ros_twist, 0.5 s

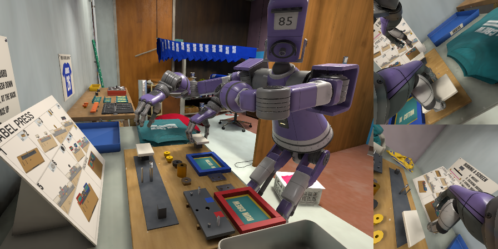R 662 -165 160, 37 1 -93, 80 50 33, 44, tips 15 17 124, 23 76 125, 6 76 125, -10 40 66. L 425 -147 69, 0 0 -100, -96 26 0, 53, tips 16 -10 125, 21 -78 126, 4 -78 125, -13 -78 122. Base. Camera 954 562 390, -53 -80 -29, -84 54 3

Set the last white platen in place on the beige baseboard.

right_twist: {linear: {x: 0.000, y: 0.000, z: 0.000}, angular: {x: 0.00, y: 0.00, z: 0.00}}
right_gripper: {position: 0.044}
right_thumb: {thumb_x: 0.000, thumb_y: 0.000, thumb_z: 0.000}
right_index: {index_x: 0.000, index_y: 0.000, index_z: 0.000}
right_middle: {middle_x: 0.000, middle_y: 0.000, middle_z: 0.000}
right_ring: {ring_x: 0.000, ring_y: 0.000, ring_z: 0.000}
left_twist: {linear: {x: 0.130, y: 0.123, z: 0.053}, angular: {x: -0.02, y: 0.00, z: -0.02}}
left_gripper: {position: 0.038}
left_thumb: {thumb_x: 0.000, thumb_y: 0.000, thumb_z: 0.000}
left_index: {index_x: 0.000, index_y: 0.000, index_z: 0.000}
left_middle: {middle_x: 0.000, middle_y: 0.000, middle_z: 0.000}
left_ring: {ring_x: 0.000, ring_y: 0.000, ring_z: 0.000}
cmd_vel: {linear: {x: 0.000, y: 0.000}, angular: {z: 0.000}}
